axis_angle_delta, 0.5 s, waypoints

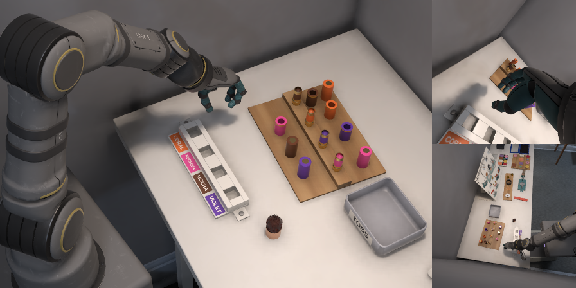R 469 113 82, -1 0 -100, 97 -23 -1, 29, tips 12 19 104, 21 60 106, 5 59 105. Base. Camera -61 -569 1107, 36 48 -80, 80 -60 1

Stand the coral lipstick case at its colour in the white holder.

position: 19.7 -10.3 -0.5; rotation: 0.12 -0.63 -0.77 0.8; gripper: 3.1; thumb: 0.1 -0.1 0.0; index: -0.1 0.0 0.0; middle: 0.0 0.1 0.0
base: 0.0 0.0 0.0
